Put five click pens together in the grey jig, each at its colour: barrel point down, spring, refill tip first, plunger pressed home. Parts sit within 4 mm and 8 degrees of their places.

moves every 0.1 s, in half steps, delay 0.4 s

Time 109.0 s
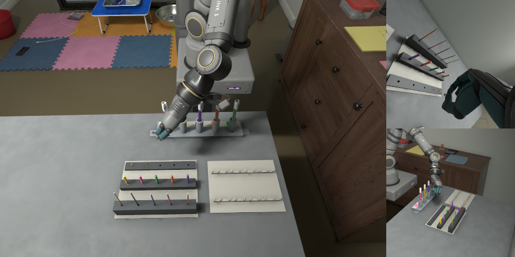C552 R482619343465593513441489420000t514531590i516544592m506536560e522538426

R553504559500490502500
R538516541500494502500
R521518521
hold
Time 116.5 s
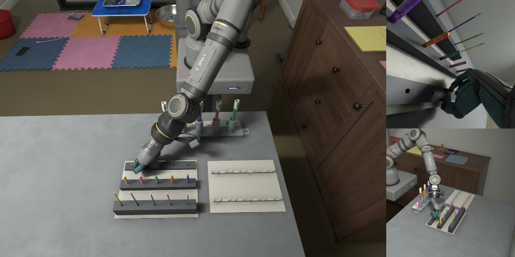C552 R463647333466593516437490423000t515530590i516549591m506536562e529558399

hold
Rm500500498
Rt500501500i500499500
Rt500501500
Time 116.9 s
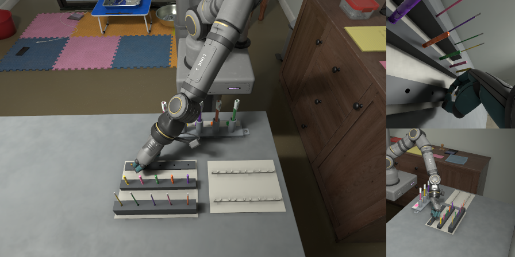C552 R463647333466593516437490423000t515532591i516545592m506536562e529558399

hold
hold
R498480500
R500460502
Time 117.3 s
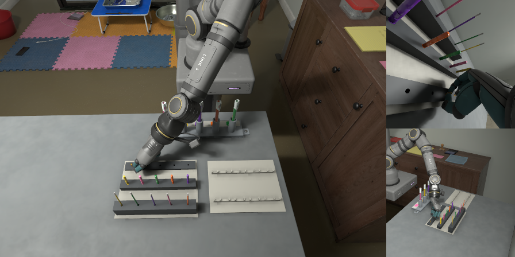C552 R463647333466593516437490423000t515531590i516546591m506536561e529558399

R503440506
R510430511500498500500
R522416525500496500500
R536404541500492500500
